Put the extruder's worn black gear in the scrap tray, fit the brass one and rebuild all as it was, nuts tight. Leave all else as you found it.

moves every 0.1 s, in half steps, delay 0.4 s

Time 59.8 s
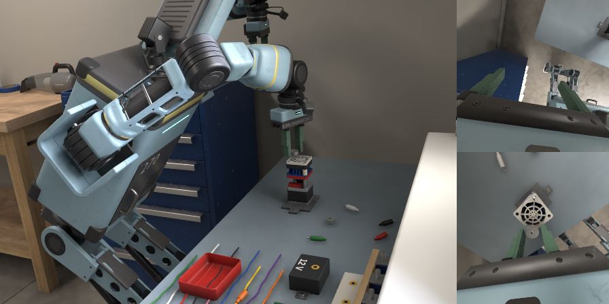C519 R536617568500600500413500450032e483542515 L522568663501600500466500406110e466538711

R498500500500382500500
R500500498500380500500
R500500500500380500500
R500498500500380500500
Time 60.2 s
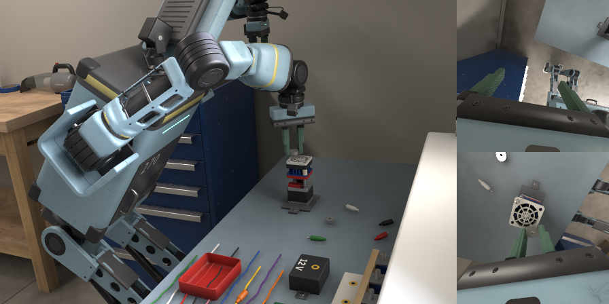C519 R536617568501600500403501478025e483543514 L522568663500600500466500406110e466538711

R500498500500382500500
R500498500500382500500
R500498500500382500500
R500498500500382500500
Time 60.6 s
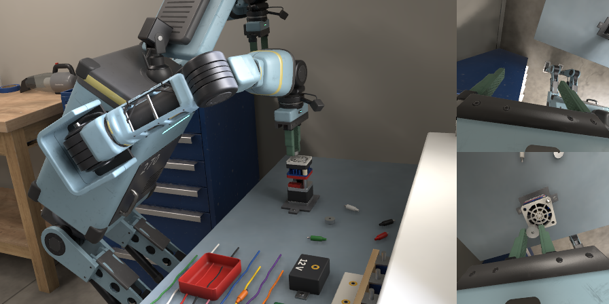C519 R536617568501600500457500410025e487551509 L522568663501600500466500406110e466538711

R500498500500382500500e505516495
R500498500500382500500
R500498502500382500500
R500498502500384500500
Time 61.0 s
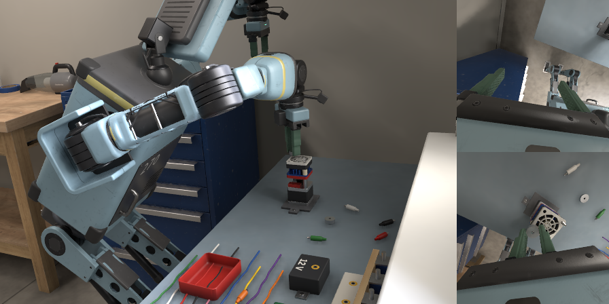C519 R536617568501600500543499410025e489557507 L522568663501600500466500406110e466538711

R500498502500390502500e500504500
R500498502500390502500
R498498502500386500500
R498498502500382500500e503514496
